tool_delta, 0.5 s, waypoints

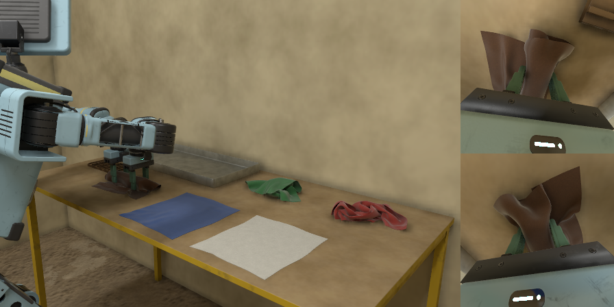R -343 548 1581, 0 100 0, -65 0 -76, 46. L -436 546 1659, 0 100 0, 64 0 76, 46. Base. Camera 1366, 0 26 97, 100 -1 0

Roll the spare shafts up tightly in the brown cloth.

R500500501500500500499 L500500502500500500499
